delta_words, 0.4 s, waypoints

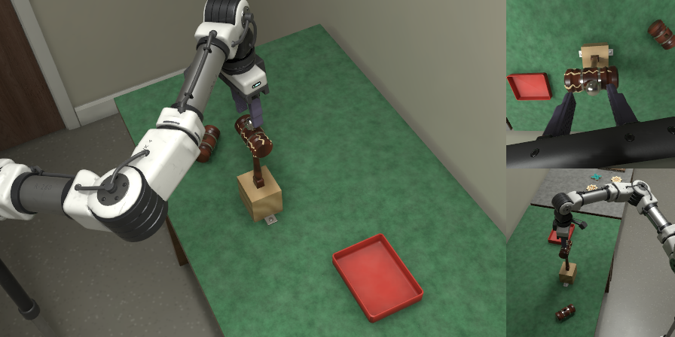R -76 897 879, 9 100 -5, -55 9 83, 45. Camera 1189, -6 77 64, 100 8 0

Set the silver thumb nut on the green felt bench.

R left 7 down 3 away 4 tipnear 1 cw 29 tipright 15 close 1
